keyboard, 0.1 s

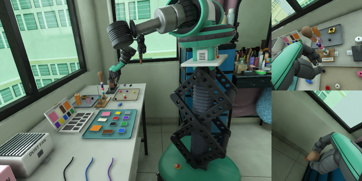R 29 207 1447, 1 100 2, 9 -2 100, 26, tips 15 25 124, 24 66 125, 7 67 126, -10 43 56, -22 42 51. L -160 287 1011, -7 100 7, 93 4 35, 7, tips 15 -36 124, 24 -58 125, 6 -58 125, -10 -42 58, -21 -40 53. Base. Camera 414, -3 34 94, 100 8 0

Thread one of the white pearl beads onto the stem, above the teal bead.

R> x15 L> a12 r11 s16 q2 x7
